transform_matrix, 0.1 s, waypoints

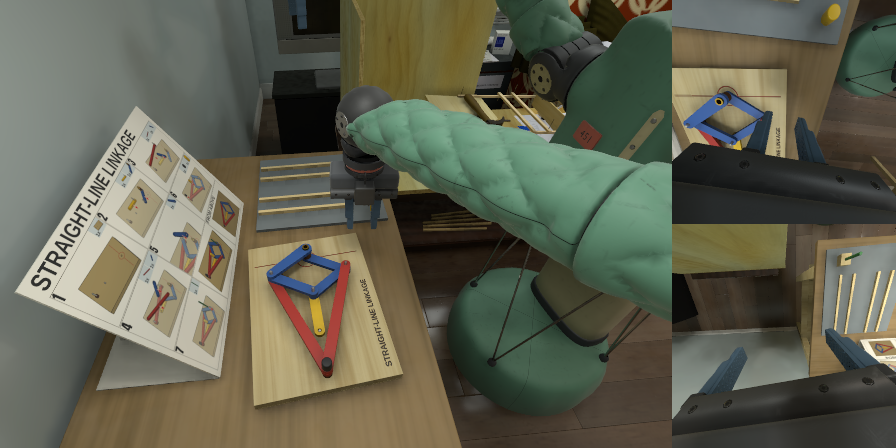R 685 -510 321, 0 0 -100, 0 100 0, 110. L 682 21 112, 0 1 -100, -96 28 1, 32. Camera 845 466 576, -17 -69 -71, -97 26 -1
right matrix: -1.000 0.000 -0.003 0.685 0.000 1.000 0.002 -0.510 0.003 0.002 -1.000 0.321; gripper: 0.110
left matrix: -0.277 -0.961 -0.002 0.682 -0.961 0.277 0.013 0.021 -0.012 0.005 -1.000 0.112; gripper: 0.032

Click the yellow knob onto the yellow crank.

right matrix: -1.000 0.000 -0.001 0.685 0.000 1.000 0.001 -0.510 0.001 0.001 -1.000 0.321
left matrix: -0.316 -0.949 0.003 0.636 -0.949 0.316 0.010 -0.063 -0.011 0.000 -1.000 0.103
